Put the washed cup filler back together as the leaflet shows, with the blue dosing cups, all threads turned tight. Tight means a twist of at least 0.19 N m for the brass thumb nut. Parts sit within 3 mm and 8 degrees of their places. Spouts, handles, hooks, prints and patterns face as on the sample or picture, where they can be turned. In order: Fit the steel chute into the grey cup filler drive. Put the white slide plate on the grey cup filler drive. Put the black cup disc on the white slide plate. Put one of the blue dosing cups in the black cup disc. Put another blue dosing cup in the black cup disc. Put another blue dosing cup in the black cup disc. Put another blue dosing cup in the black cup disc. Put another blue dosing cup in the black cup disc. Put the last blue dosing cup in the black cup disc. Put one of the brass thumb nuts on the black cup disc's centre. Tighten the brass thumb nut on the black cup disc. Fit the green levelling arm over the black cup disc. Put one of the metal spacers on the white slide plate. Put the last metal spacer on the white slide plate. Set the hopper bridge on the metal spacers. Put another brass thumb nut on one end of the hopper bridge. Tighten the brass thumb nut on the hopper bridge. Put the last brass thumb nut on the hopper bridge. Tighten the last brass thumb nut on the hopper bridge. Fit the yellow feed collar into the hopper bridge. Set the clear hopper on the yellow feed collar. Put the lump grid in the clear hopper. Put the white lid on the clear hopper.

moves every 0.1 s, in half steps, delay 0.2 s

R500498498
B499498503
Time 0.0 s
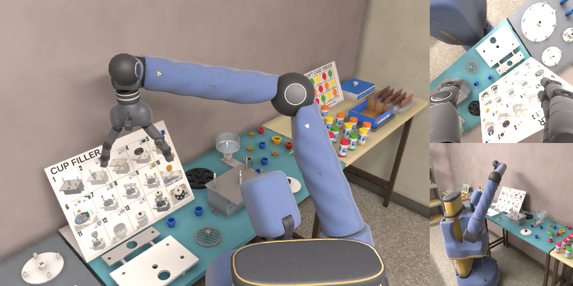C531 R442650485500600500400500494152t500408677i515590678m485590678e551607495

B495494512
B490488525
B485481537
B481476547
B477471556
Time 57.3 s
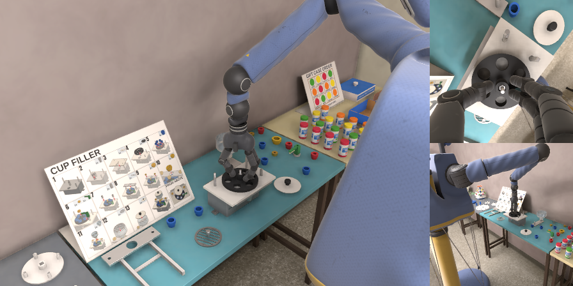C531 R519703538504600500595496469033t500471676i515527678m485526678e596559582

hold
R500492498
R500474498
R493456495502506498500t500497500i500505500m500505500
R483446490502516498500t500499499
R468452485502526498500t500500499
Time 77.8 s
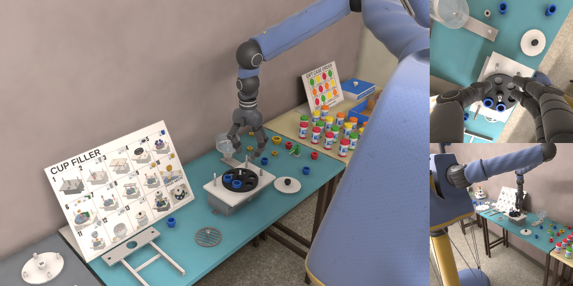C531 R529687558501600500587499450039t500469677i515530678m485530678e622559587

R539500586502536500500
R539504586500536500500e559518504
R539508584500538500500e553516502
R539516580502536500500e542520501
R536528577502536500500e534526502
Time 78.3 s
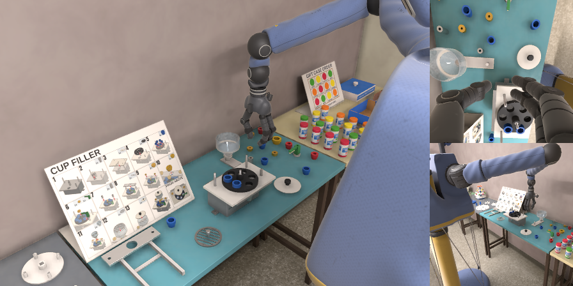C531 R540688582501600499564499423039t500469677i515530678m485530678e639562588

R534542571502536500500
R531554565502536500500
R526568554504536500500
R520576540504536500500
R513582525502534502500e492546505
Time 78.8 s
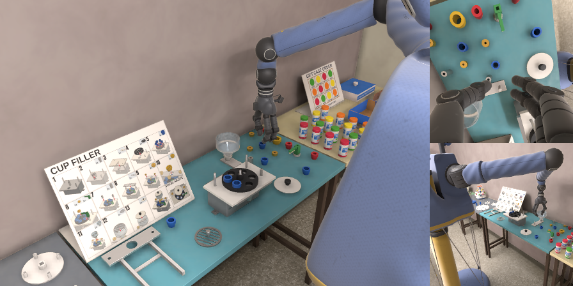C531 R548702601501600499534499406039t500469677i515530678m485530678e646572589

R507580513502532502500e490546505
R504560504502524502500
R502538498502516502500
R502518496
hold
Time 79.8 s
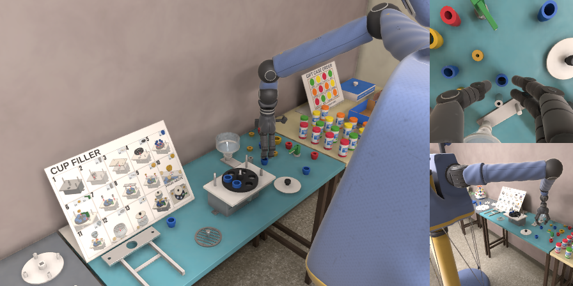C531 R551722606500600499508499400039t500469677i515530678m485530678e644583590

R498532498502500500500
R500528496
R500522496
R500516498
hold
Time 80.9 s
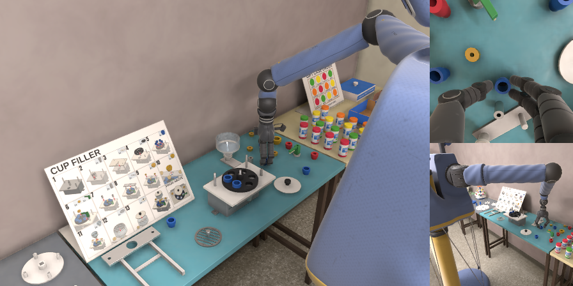C531 R550731606500600500508500400028t500473677i515524678m485524678e641588591

Rt500501500i500499500m500495500
Rt500504498i500496498m500497499
Rt500511495i500491496m500493497
Rt500518493i500486495m500489495
Rt500519493i500485495m500487495
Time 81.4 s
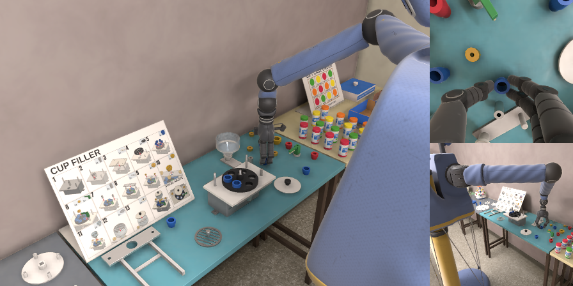C531 R550731606500600500508500400023t500475677i515521679m485521678e641588591

hold
hold
R500478496
R500456496e506478499
R499432492500502500500e514468499
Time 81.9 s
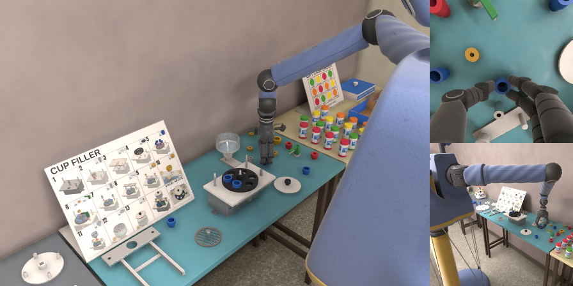C531 R550731606500600500508500400020t500477676i515521678m485520678e642587591

R497414486e518462498
R494404479e514458497
R488406467498502498500e504456496
R483414450
R477420436498502498500
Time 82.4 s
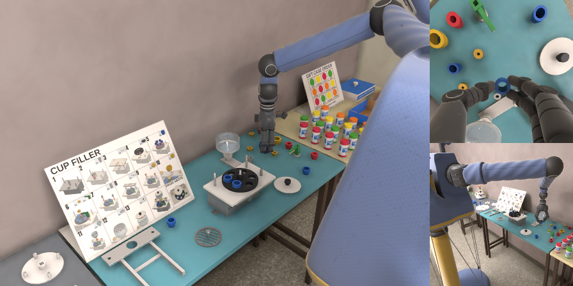C531 R549711603500600500507500400020t500478676i515521678m485520678e646576590

R476436422
R474452412
R470468407498502498500e468488501
R469478401e456488501
R467488401498502498500e452492501
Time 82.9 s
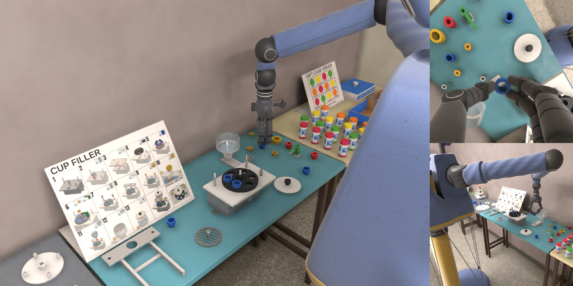C531 R543693583500600499505499400020t500478676i515521678m485520678e643569589

R469494399
R469498401
R471502401498500498500
R469504401498502498500e436508499
R469506403e435506497
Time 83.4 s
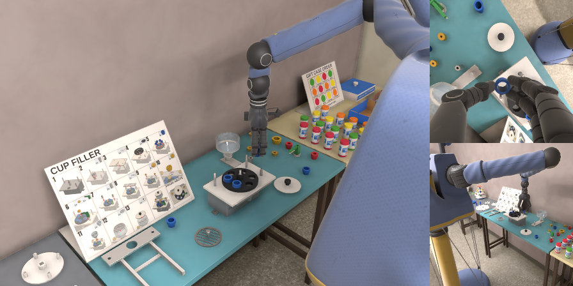C531 R535692557501600499504499400020t500478676i515521678m485520678e627568589

R472514408e435512495
R475520418498502498500e441520496
R482524444e455522497
R491522471498500500500e482520500
R499514486
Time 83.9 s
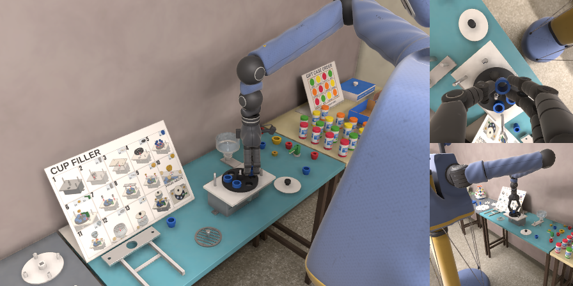C531 R527696533503600498502498400020t500478676i515521678m485520678e608571587

hold
hold
hold
hold
hold
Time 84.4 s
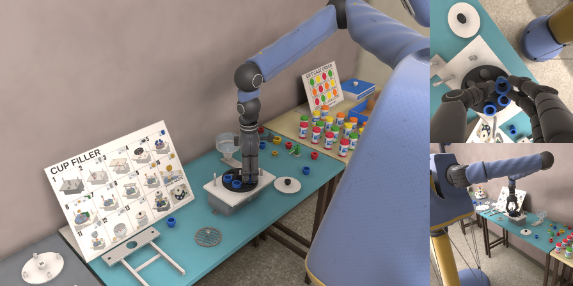C531 R527699530503600497502497400020t500478676i515521678m485520678e607572588

R500500498
R500502498
R500504498
R500506498
R500508498
R500506496
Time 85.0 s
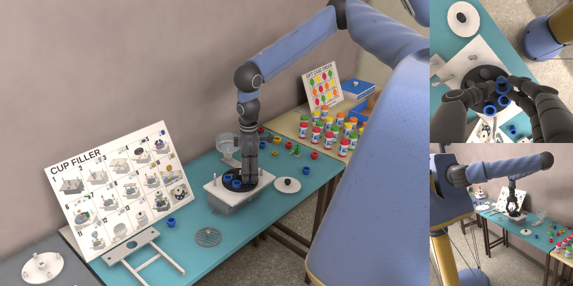C531 R527700531503600497502497400020t500478676i515521678m485520678e607573588

R500506496
R500506498
R500504498
Rt500517494i500484494
hold
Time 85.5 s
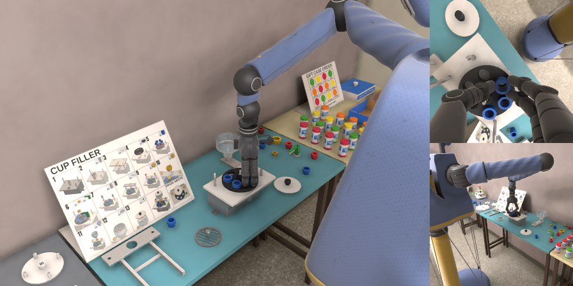C531 R527703531503600497502497400020t500478676i515521678m485520678e607575588

hold
Rt500509497i500492497m500494498
R500496496t500500499i500500501m500500501
Rt500499500i500502500m500502500
Rt500498500i500503500m500502500
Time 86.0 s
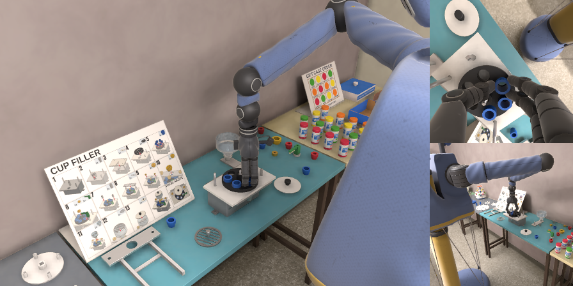C531 R527703531503600497502497400021t500477676i515521678m485520678e607575588

Rt500497500i500503499m500503499
hold
Ri500502500
Ri500502500m500502500
R500492498t500496500i500505500m500506500
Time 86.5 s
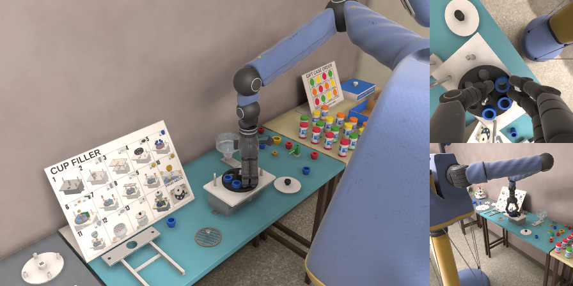C531 R527703531503600497502497400029t500473676i515525678m485524678e607575588

R500474498
R493454495
R466442486t500498500e477464490
R437440479502502500500e446452482
R415454473e420436470
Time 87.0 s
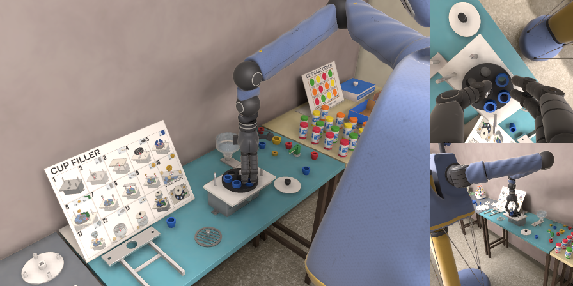C531 R524694530502600497502497400038t500469676i515530678m485529678e605570587

R402470470500502500500e410452465
R398482469500502502500e412482467
R398488469e414498467
R400496468502502502500
R402502468
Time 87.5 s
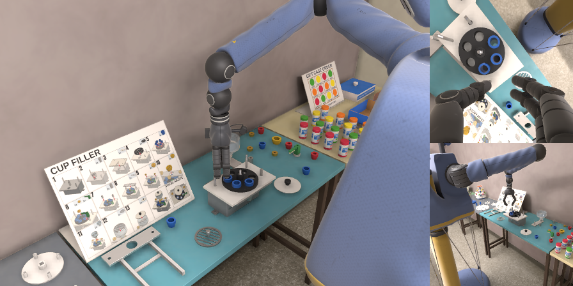C531 R497687522502600497500497400039t500468676i515530678m485530678e580559577

R400510466
R402522468502502504500e419520458
R410540471
R421556474
R433574479502502504500
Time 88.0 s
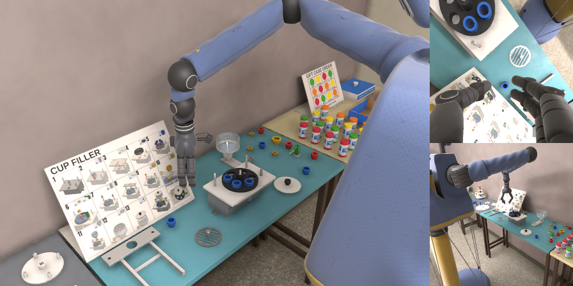C531 R471692515502600499499499400039t500468676i515530678m485530678e556564565

R450586483
R469592489e461566478
R483586492e479572490
R494564497e494570499
R502544498502502502500e498548500
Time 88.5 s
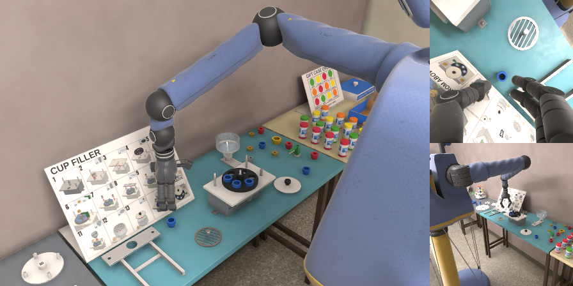C531 R458715511501600499498499400039t500468676i515530678m485530678e543582558

R502520498e498520500
hold
R500496498500500502500
hold
R502502498
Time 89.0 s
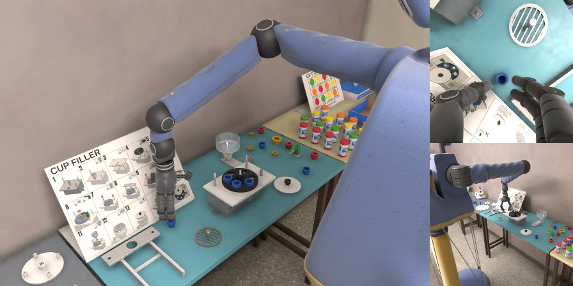C531 R457721511500600500497500400039t500468676i515530678m485530678e543587558

R502518498t500505499i500496499m500497500
R502532498t500501500i500499500m500501500
R502536498t500506499i500495499m500496499
R500530498t500500501i500500501m500500501
R500524498t500505499i500496499m500496499
